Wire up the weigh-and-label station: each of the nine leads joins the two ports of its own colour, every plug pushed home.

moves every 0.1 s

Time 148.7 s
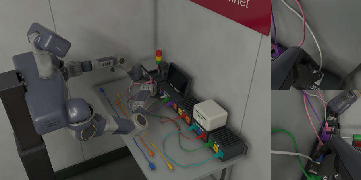C534 R527756610562575523464500593000t517536625i517554626m507544568r490541561l479541555e492713498 L497756677546546576467430563000t515462624i516444625m506456568r490459561l479460555e400704621

R520499500
R518498499
R518498498
R516498497
R507499497
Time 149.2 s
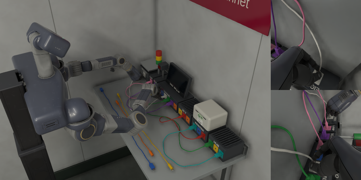C534 R528756610561576524464500593000t518537625i518554626m507544568r490541561l479541555e491711500 L497756677546546576467430563000t515462624i516444625m506456568r490459561l479460555e400704621

R498500497501502499500
R497500497
R498500498
R499499498500500499500
hold
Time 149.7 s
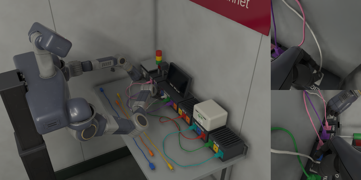C534 R528756610562575523465500594000t516537624i517555626m507544568r490541561l479541555e491713498 L497756677546546576467430563000t515462624i516444625m506456568r490459561l479460555e400704621

R499498498 L500498498
R494492496t500504499i500496499m500500502r500500501l500499501 L496495493t500499499i500501500m500500502r500500501l500500501
R487485492t499499500i499502500m500500504r500500502l501499503e506500492 L491490486500499500500t499503500i499496500r500500502l501501502
R482478483500503500500t500495500i499505499m500500506l500499504 L483482481499496498500t500507500i499493500m500499504r500500504l500501504
R483478471500508500500i499508500r500500502l500499503 L478478480498492495500i499493501m500500502l501501503
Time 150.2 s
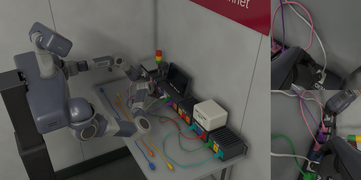C534 R522750605563575521468500595000t515536624i516557625m507544573r490541563l479539558e494714494 L492751671544546577463431562003t515466624i516440625m506455571r490459564l479461558e393704621

R494485457500516499500t500495500r500500502l500500502 L480486481496485491500m500500502l500500502
R505495446499524499500r500500502l500500501 L486495482494479488500m500500502r500500502l500500501
R511500441499527499500r500500502 L489498483493476487500m500500502l500500501
R511500440500527499500 L489498483493475486500
R511500439500527498500r500499501e491519476 L487498482493475486500m500501501
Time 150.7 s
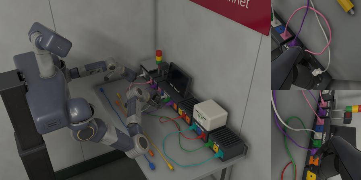C534 R525747574567574492512500599005t515532624i515561626m507544574r490541565l479539560e491727479 L483749662521548585426451546006t515468624i515438626m506456574r490459566l478461560e381714616

R511500439499527498500 L487497482494475486500
R511501440499527499500 L487497484494475486500
R511501440499527499500 L487498484493475486500
R512501439499527499500 L487498484493475486500
R512500439499527499500e491509484 L488497484494475487500
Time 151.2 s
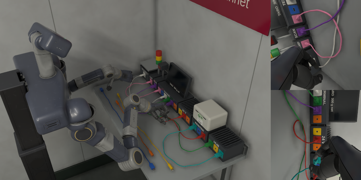C534 R531747541557572461558499582005t515532624i515561626m507544574r490540566l479539560e484735467 L475748654495557582403478510006t515468624i515438626m507456574r490459566l478461560e380730602

R512500439499527499500e493507485 L488497484494475487500
R512501440498526499500 L487497484494475487500
R511501445498524499500 L488498486495477487500
R510500451499521499500 L490498488495481489500e507510486
R508501463499516499500 L492498491496486492500e505505493
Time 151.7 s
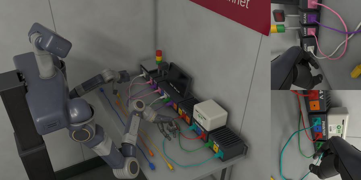C534 R536747511536571440587498550005t515532624i515561626m507544574r490540566l479539560e479740459 L468747646478569569404499471006t515468624i515438626m507456574r490459566l478461560e385740589

R505500475499511500500 L494498494498490495500
R502500487499506500500 L497499496499495498500
hold
L499499499500500500500
L499499500
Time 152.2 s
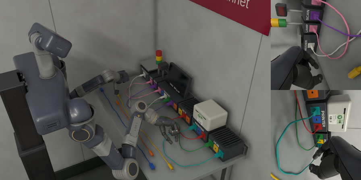C534 R537747506532571437590498543005t515532624i515561626m507544574r490540566l479539560e478740458 L467747645476571567407502464006t515468624i515438626m507456574r490459566l478461560e386741588

hold
hold
R499500500
hold
hold
hold
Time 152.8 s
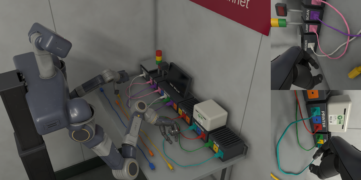C534 R537747507532570437590498543005t515532624i515561626m507544574r490540566l479539560e478740458 L467747645476571567407502465006t515468624i515438626m507456574r490459566l478461560e386741588

B496497499
B486491495
L499498498 B474483491
B467478489
B468479490
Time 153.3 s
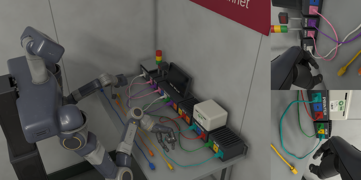C534 R530747490530570436591498541005t515532624i515561626m507544574r490540566l479539560e472740446 L464747631478571567406502467006t515468624i515438626m507456574r490459566l478461560e382741578

B478486494
hold
hold
hold
hold
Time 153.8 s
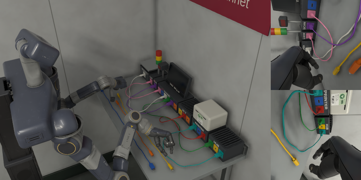C534 R529748488530570435592499540005t515532624i515561626m507544574r490540566l479539560e468740440 L464748629478571567405501468006t515468624i515438626m507456574r490459566l478461560e380741573

hold
R497498495
hold
hold
hold
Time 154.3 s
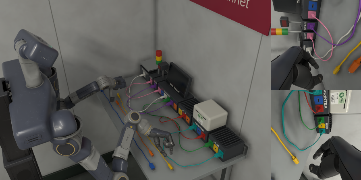C534 R528747486530570436592498540005t515532624i515561626m507544574r490540566l479539560e468740440 L463747627478571567405502468006t515468624i515438626m507456574r490459566l478461560e380741573

hold
R499509499 L499508498t500499500i500501499
R499519500500499500500 L499519497
R499529501500498500500 L500529497i500501500
R499533501501498500500 L500533498500501500500
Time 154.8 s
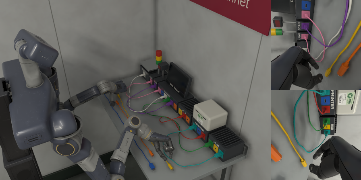C534 R528757487531571436591498542005t515532624i515561626m507544574r490540566l479539560e464742439 L464757627478571567405502468005t515468624i516439625m507456574r490459566l478461560e379743568

R499528500 L499528499
R500519498 L499519500
R500510498 L499509500
hold
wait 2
Rt501505500i501494500 Lt500496500i500505500
